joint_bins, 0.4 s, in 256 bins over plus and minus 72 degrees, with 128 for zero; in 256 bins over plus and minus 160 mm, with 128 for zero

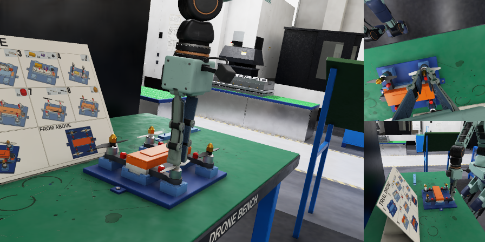R joints -34 36 10 95 -8 50 -136, 424 351 92, 0 0 -100, -7 100 0, 15. Torso joints 346. Base. Camera 109 888 287, 50 -84 -21, -84 -53 13

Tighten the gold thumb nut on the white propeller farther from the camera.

112 128 106 127 144 128 204 20 128 128 128 128
